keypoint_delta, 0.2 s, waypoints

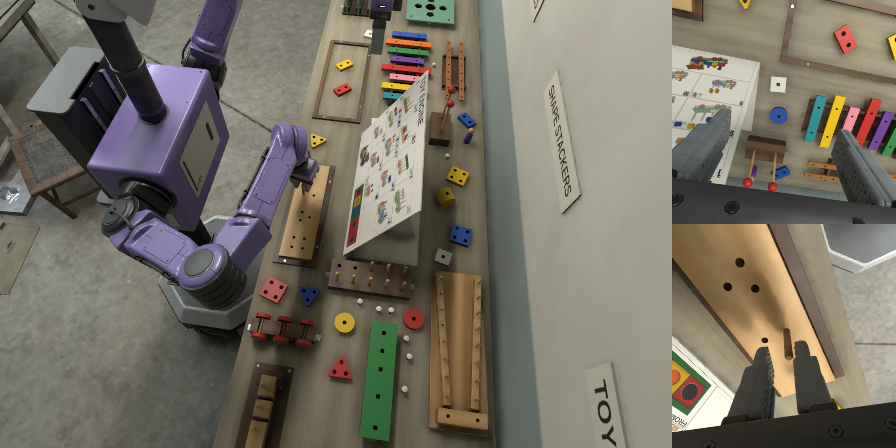R -80 871 619, 8 98 18, -92 0 40, 22. L 114 648 919, 0 100 0, 14 0 99, 94. Base. Camera 950, 1 87 50, 100 -1 0

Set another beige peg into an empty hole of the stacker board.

R515467463496502489497502490 L500500500 B500500500
